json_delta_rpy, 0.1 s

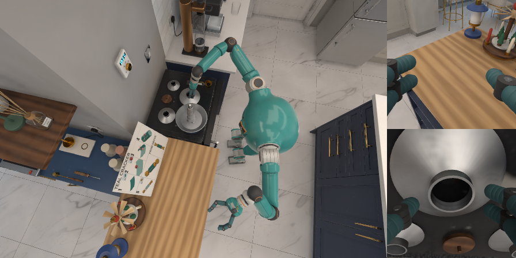R 523 -295 949, 24 6 -97, -3 100 6, 69, tips 0 -44 146, 12 42 146, -12 42 146. L 400 559 1159, 81 49 -32, 52 -85 -1, 74, tips 0 46 146, 12 -45 146, -12 -45 147. Base. Camera 482 417 2135, 2 -33 -95, -100 2 -3

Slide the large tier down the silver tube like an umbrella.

{"right": {"position": {"x": 1.8, "y": -0.1, "z": -5.9}, "grip": 0.49, "thumb": {"thumb_x": 0.0, "thumb_y": 2.0, "thumb_z": -0.5}, "index": {"index_x": 0.0, "index_y": -2.7, "index_z": 0.0}, "middle": {"middle_x": 0.0, "middle_y": -2.7, "middle_z": 0.0}}}
